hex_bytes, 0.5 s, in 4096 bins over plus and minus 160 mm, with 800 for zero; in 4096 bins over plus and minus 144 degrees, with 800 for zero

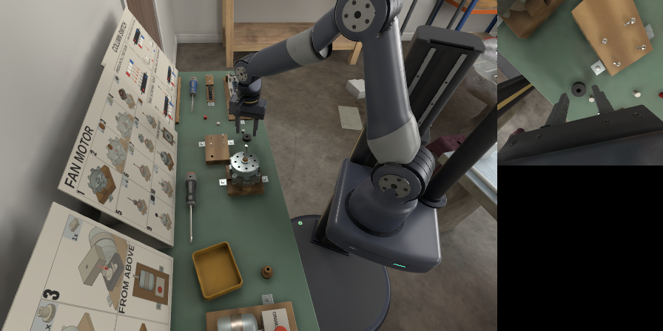R 24 613 704, 0 100 -1, -98 0 21, 46. Base. Camera 652, 4 75 67, 100 -5 0

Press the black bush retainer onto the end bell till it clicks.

8007F8848800800800949800800800
